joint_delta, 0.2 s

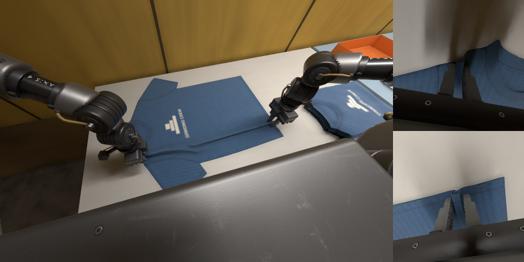R joints 109 73 -128 123 -70 -6 47, 361 -464 814, 0 0 -100, -100 0 0, 19. L joints 103 15 -124 136 -59 -13 113, 348 154 814, 1 -1 -100, 100 0 1, 13. Torso joints 671. Base. Head -15 60. Camera 113 -17 1350, 48 -13 -87, -26 -97 0

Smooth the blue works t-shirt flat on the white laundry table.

R495498498496505499498495 L496500498495501500495502
